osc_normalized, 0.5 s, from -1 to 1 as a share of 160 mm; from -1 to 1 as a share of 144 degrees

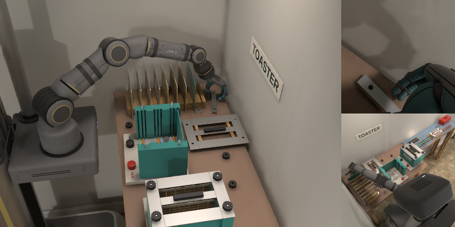R 645 187 24, -11 2 -99, 97 -21 -11, 30, tips 13 18 105, 18 60 106, 3 61 106. Base. Camera 268 -1018 1009, 12 75 -65, 99 -16 0

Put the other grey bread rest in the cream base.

[0.002, 0.003, -0.027, 0.000, 0.000, 0.000, 0.49, -0.001, 0.039, 0.000, 0.000, -0.040, -0.001, 0.000, -0.033, 0.000, 0.000, 0.000, 0.000]
